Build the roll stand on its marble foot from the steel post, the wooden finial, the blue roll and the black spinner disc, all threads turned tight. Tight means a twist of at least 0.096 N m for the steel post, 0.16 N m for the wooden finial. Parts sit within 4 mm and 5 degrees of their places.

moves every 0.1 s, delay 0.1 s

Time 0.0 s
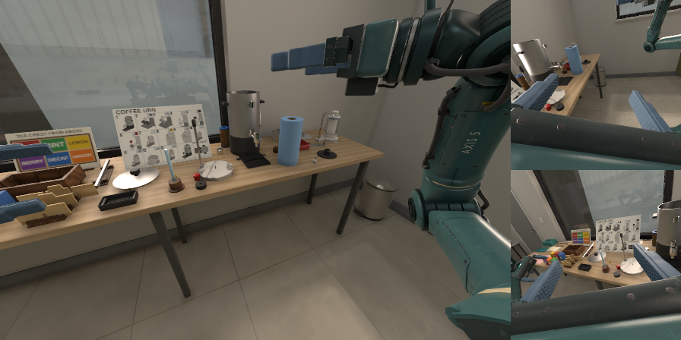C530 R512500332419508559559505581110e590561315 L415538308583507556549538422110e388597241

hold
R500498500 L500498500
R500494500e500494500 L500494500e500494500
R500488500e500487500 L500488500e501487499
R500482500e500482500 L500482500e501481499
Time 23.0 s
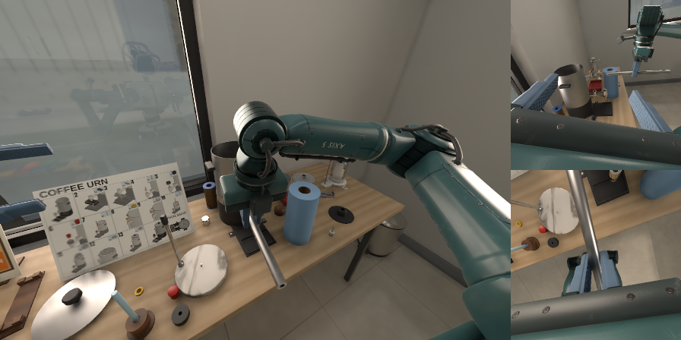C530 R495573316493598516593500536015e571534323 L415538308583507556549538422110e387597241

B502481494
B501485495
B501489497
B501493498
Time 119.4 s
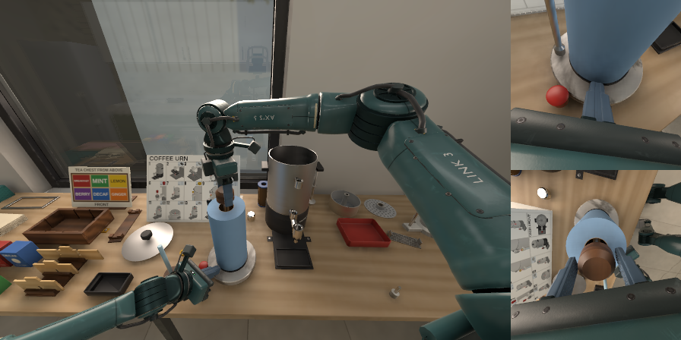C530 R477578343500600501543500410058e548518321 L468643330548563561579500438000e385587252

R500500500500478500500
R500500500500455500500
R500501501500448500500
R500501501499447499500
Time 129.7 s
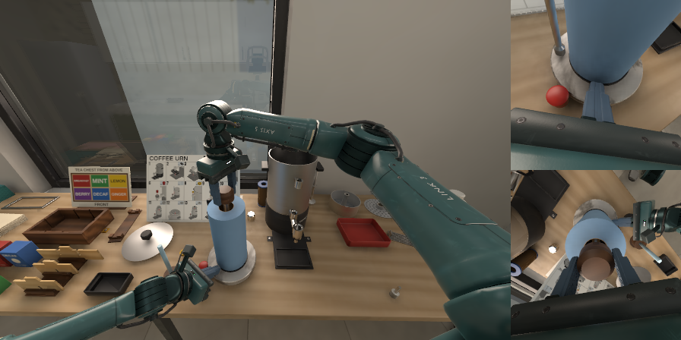C530 R476578343500600499445499416049e549534325 L468643330548563561579500438000e385587252

R500501501500504500500
R500501501500523500500
R500501501500543500490
R500501501500552500500e501494499
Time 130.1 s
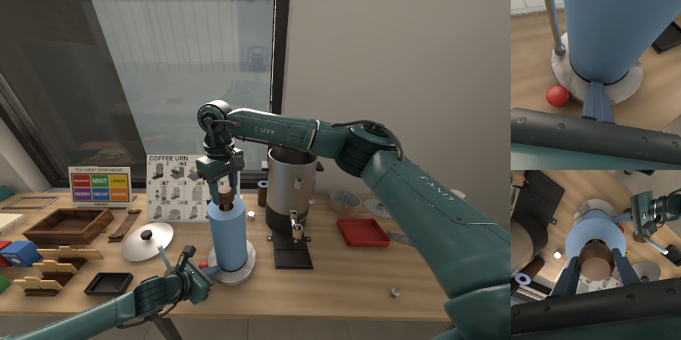C530 R477578343500600499427499432049e549534325 L468643330548563561579500438000e385587252

R500501500500553500500
R500501500500554500500
R499501501500554499500
R499501501500553499500
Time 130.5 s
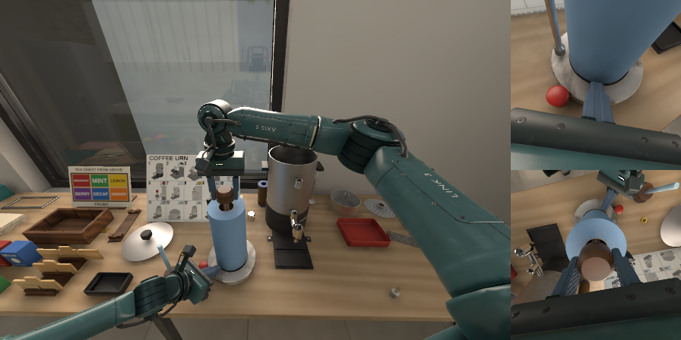C530 R477578343499600500400499506048e550532325 L468643330548563561579500438000e385587252

R500501501500554500500
R500501500500553500500
R500501500500554499500
R499501501500554500500e498493499
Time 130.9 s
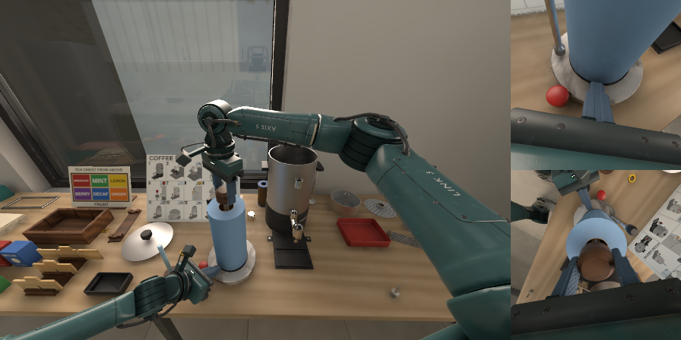C530 R477578343499600500436500577048e550531325 L468643330548563561579500438000e385587252

R499501501500554500500
R500501501500553500500
R500501501500553500500
R499501501500553500500
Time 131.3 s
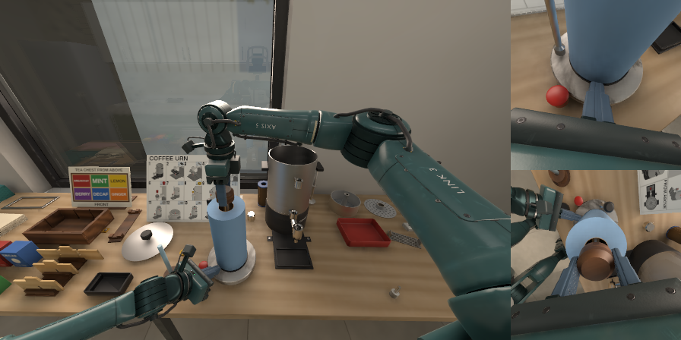C530 R477578343499600500522500598048e550528324 L468643330548563561579500438000e385587252

R499501501500555500500
R499501501500554500500e499492498
R500501501500554500500
R500501501500553500500
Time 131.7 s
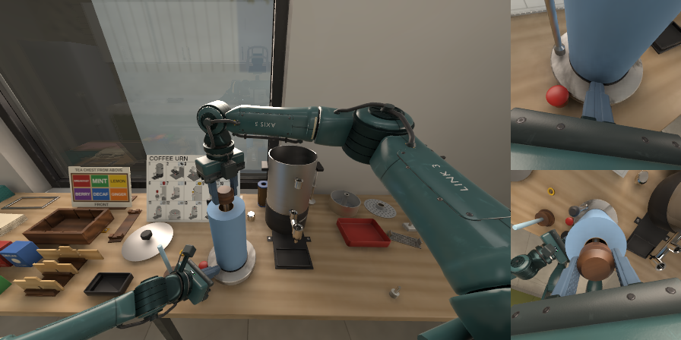C530 R476578343500600500581500559048e549526324 L468643330548563561579500438000e385587252

R500501501500554500500
R499501501500553500500
R499501501500554500500
R500501501500553500500e499491497
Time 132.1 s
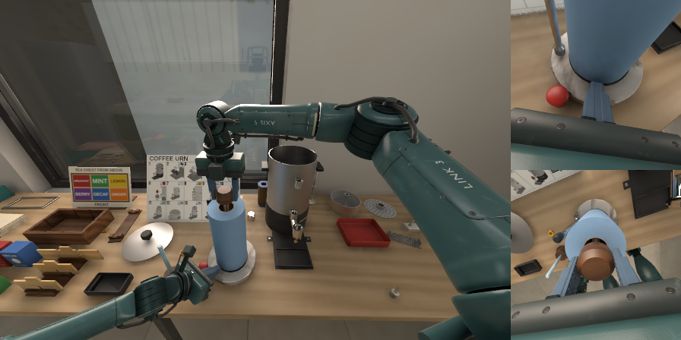C530 R476579343500600500598500481048e549523323 L468643330548563561579500438000e385587252

R500501501500553500500
R499501500500554500500
R499501501500550500500
R500501501500531500500
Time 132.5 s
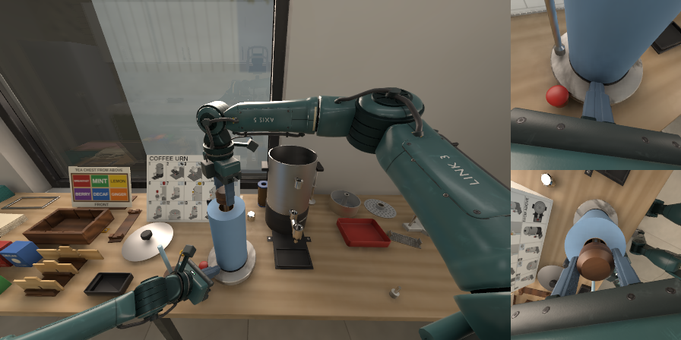C530 R477579343500600500554500416048e548520322 L468643330548563561579500438000e385587252

R500501501500510500510
hold
R499501501500500500500
hold
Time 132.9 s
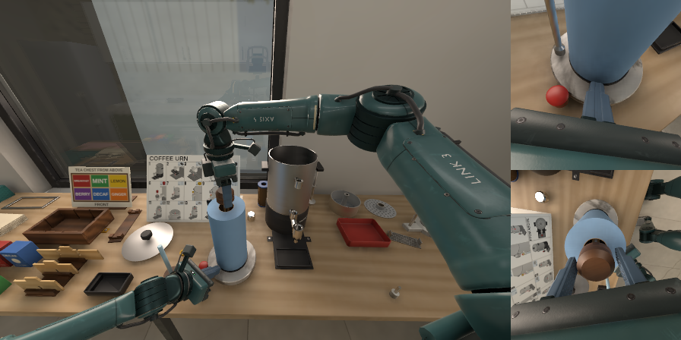C530 R477579343500600500538500407058e548519321 L468643330548563561579500438000e385587252

hold
hold
R500501500500477500500
R500501500500454500500
R500501501500447500500
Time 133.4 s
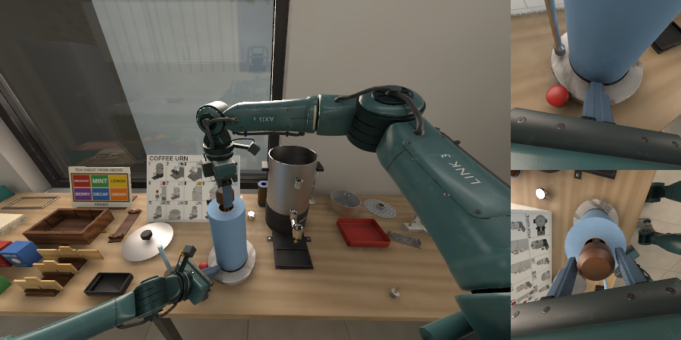C530 R476579343500600500550500413058e548519321 L468643330548563561579500438000e385587252

R500500501500447500500
R500500501500446500500
R500500501500447500500
R500501501500446500500
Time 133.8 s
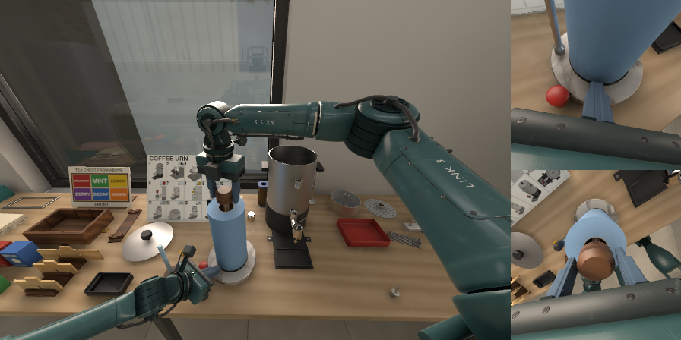C530 R476579343500600501597500477058e549523323 L468643330548563561579500438000e385587252

R500501501500446499500
R500501501500446499500e499504501
R499501501499447500500
R500500501499447500500
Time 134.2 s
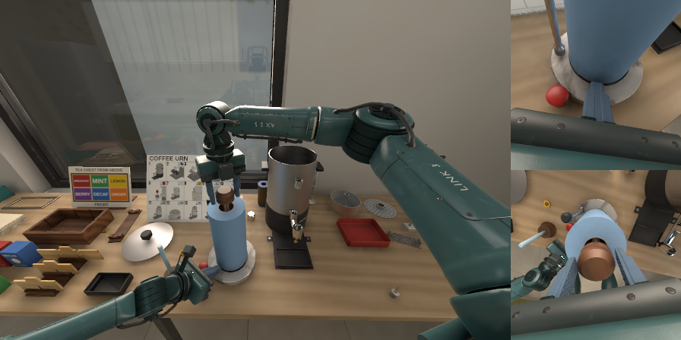C530 R477579343500600501583499556058e549526324 L468643330548563561579500438000e385587252

R500500501500446500500
R500501500500446500500
R500501501500446500500
R500501501500447500500
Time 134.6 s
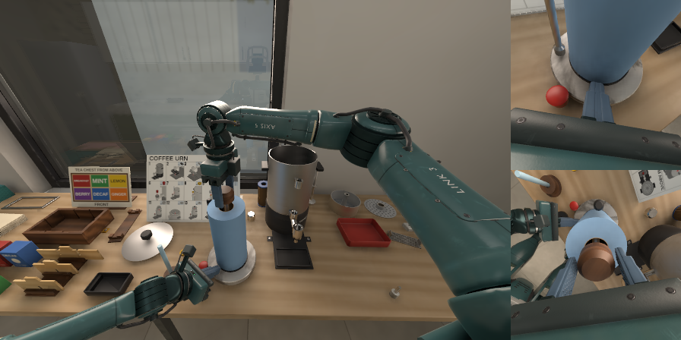C530 R477579343500600500516500599058e549528324 L468643330548563561579500438000e385587252

R500501501499447500500
R499501501499447500500
R499500501500447500500e499501500
R500501500500446500500
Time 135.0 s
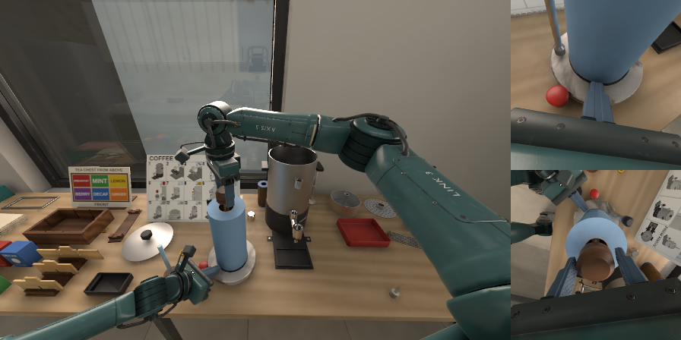C530 R476579343500600500439500579058e549531325 L468643330548563561579500438000e385587252

R500500500500446500500
R500501501500446500500
R500501501500446500500
R500501501500446499500
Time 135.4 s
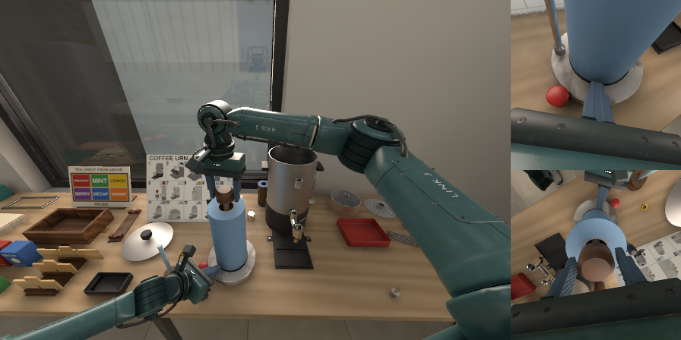C530 R477578343500600500401500510058e549532325 L468643330548563561579500438000e385587252

R499500501500447499500
R499500501500446500500
R500501501500450500500
R500501500500469500500
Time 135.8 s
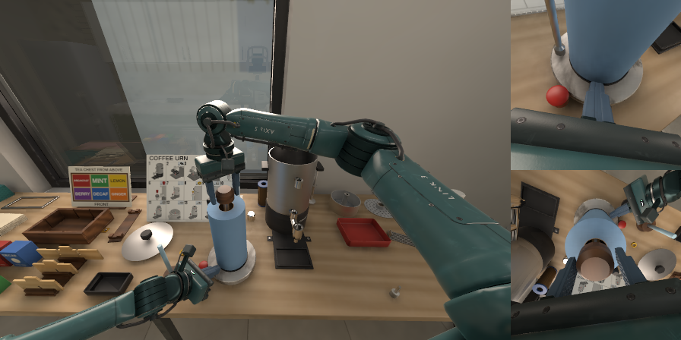C530 R476578343500600500425500434058e549534325 L468643330548563561579500438000e385587252

hold
hold
R500501501500500500482
hold
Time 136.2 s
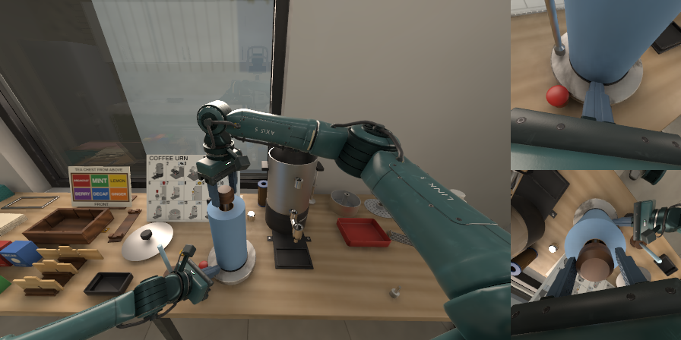C530 R476578343500600500446500416058e549535325 L468643330548563561579500438000e385587252

hold
hold
R500500501499504500500
R500500501499523500500
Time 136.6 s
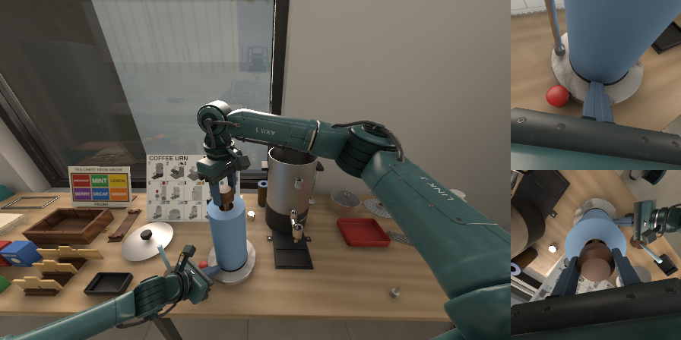C530 R476578343500600501446500416049e549535325 L468643330548563561579500438000e385587252

R499500500500543500500e500494499
R499500500500552500500
R500500501500554500500
R500500501500553500500
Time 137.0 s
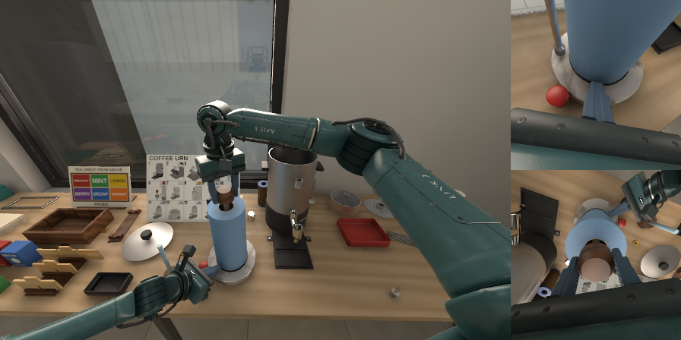C530 R476578343500600500406500465049e549533325 L468643330548563561579500438000e385587252

R500500501500554500500
R500500501500554500500
R500500501500553500500
R500500501500553500500
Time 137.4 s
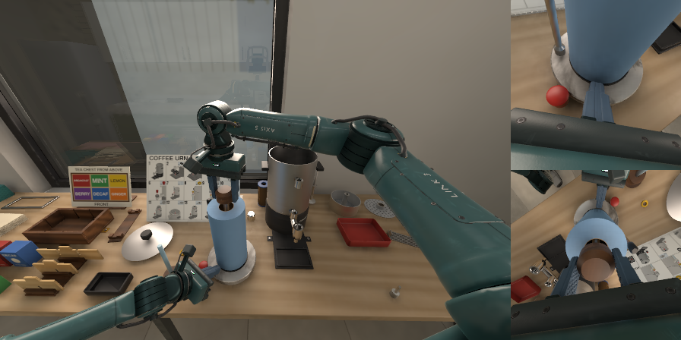C530 R477578343500600500407500536049e549532325 L468643330548563561579500438000e385587252

R499500501500554500500e499493499
R499500501500553500500
R500501500501553500500
R500501500500553500500
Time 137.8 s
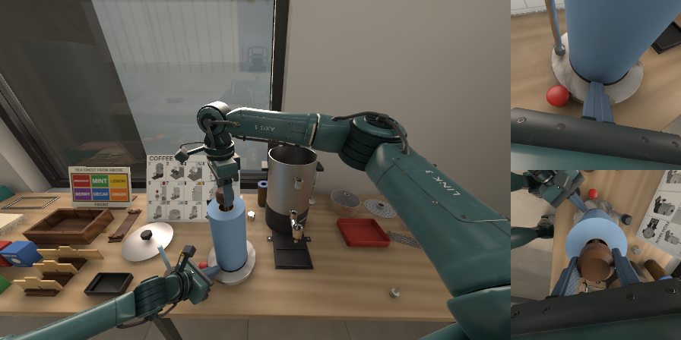C530 R476579343500600500462500593049e549530325 L468643330548563561579500438000e385587252

R500501501500554500500
R499501501500553500500
R499501501500554500500e500492498
R500501501500554500500
